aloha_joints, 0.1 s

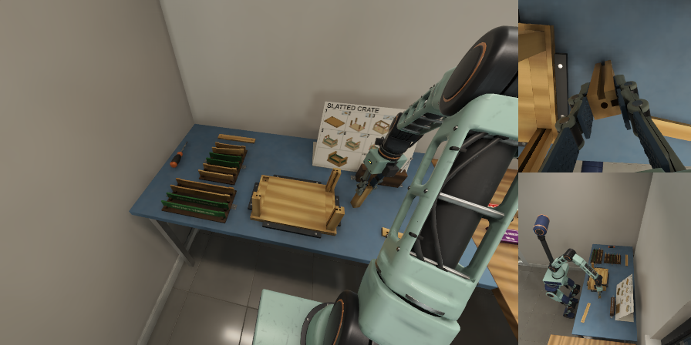R joints 17 37 0 98 1 45 -36, 521 -150 100, 0 0 -100, 32 -95 0, 27. Torso joints 368. Base. Head 12 48. Camera -3 151 694, 66 14 -74, 20 -98 0
[0.295, 0.638, -0.005, 1.718, 0.010, 0.785, -0.634, 0.19, 0.368, 0.000, 0.000, 0.000, 0.205, 0.836]

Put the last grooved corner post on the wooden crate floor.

[0.294, 0.612, -0.006, 1.714, 0.011, 0.814, -0.630, 0.00, 0.368, 0.000, 0.000, 0.000, 0.205, 0.836]
